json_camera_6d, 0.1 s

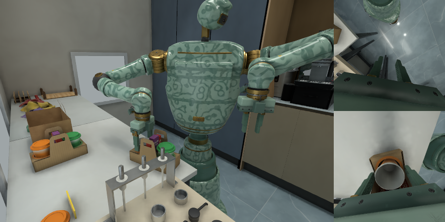R -104 146 757, -1 95 32, 51 -28 82, 82. L 310 67 626, -1 95 31, 99 5 -12, 35. Base. Camera 456, 1 -95 -32
{"right": {"position": [-0.104, 0.146, 0.757], "rotation": [-0.863, -0.171, 0.475, 0.505, -0.276, 0.818], "gripper": 0.082}, "left": {"position": [0.310, 0.067, 0.626], "rotation": [0.131, -0.310, 0.942, 0.991, 0.049, -0.122], "gripper": 0.035}, "base": [0.000, 0.000, 0.000]}

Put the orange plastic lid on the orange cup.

{"right": {"position": [-0.104, 0.138, 0.755], "rotation": [-0.864, -0.171, 0.474, 0.504, -0.276, 0.819], "gripper": 0.082}, "left": {"position": [0.311, 0.067, 0.626], "rotation": [0.131, -0.310, 0.942, 0.991, 0.049, -0.122], "gripper": 0.035}, "base": [0.000, 0.000, 0.000]}
